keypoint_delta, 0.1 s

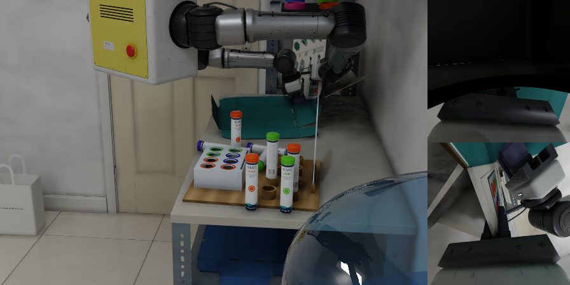R 365 486 2043, -15 37 92, -99 -13 -11, 3. L 318 600 2087, 37 93 4, -17 11 -98, 3. Base. Camera 1528, 0 34 94, 100 0 0

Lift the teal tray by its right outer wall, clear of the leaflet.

R495501512498501499507502500 L501505483497499481501501489 B500500500
